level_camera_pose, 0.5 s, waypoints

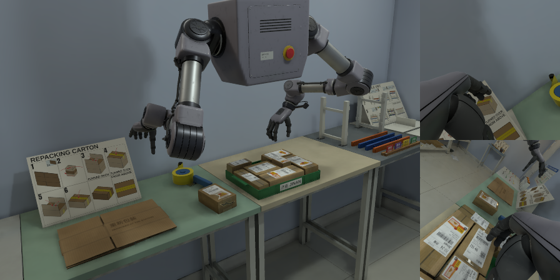R 315 517 1545, 1 100 1, -87 1 -49, 70, tips 15 4 124, 24 89 126, 5 89 125, -15 90 122, -37 89 109. L -281 427 1286, -15 95 27, 47 31 -83, 96, tips 15 12 123, 26 -105 124, 5 -106 125, -16 -106 122, -40 -102 103. Base. Camera 1548, -2 32 95, 100 6 0
R579629636501600501413501451070t500500500i500500500m500500500r500500500l500500500 L430607571485595527547531417096t500500500i500500500m500500500r500500500l500500500 B500500500

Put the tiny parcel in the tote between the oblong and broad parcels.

R579629636501600501413501451071r500501500l500499501
